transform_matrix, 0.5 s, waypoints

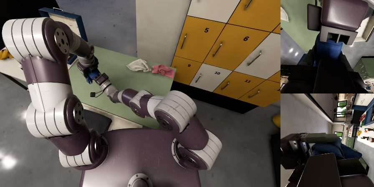R 493 295 519, 62 70 36, 35 17 -92, 15. L 486 293 501, 25 26 -93, -75 66 -1, 66. Base. Head 0 60. Camera 10 2 1074, 50 0 -87, 0 -100 0
right matrix: 0.705 0.346 0.619 0.493 -0.696 0.171 0.698 0.295 0.136 -0.923 0.361 0.519; gripper: 0.015
left matrix: -0.613 -0.750 0.246 0.486 -0.702 0.661 0.264 0.293 -0.361 -0.011 -0.932 0.501; gripper: 0.066
base: 0.000 0.000 0.000
head: -0.002 1.048

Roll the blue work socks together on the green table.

right matrix: 0.705 0.347 0.619 0.492 -0.696 0.170 0.698 0.295 0.137 -0.922 0.361 0.519; gripper: 0.020
